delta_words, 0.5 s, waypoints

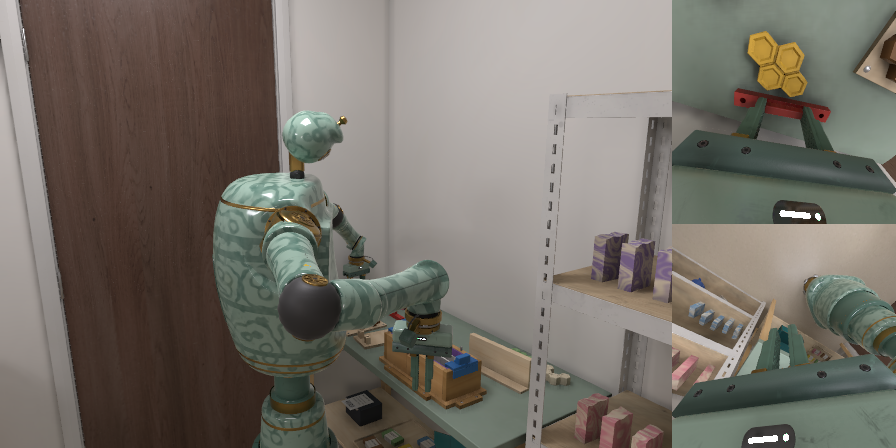R 157 517 881, 0 100 0, -97 -1 26, 13. L 71 720 1974, -1 100 -1, -79 -1 -62, 49. Base. Camera 747, 0 21 98, 100 2 0

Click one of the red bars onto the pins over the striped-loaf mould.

R right 0 L right 5 up 95 near 14 tipaway 0 close 11 B500500500
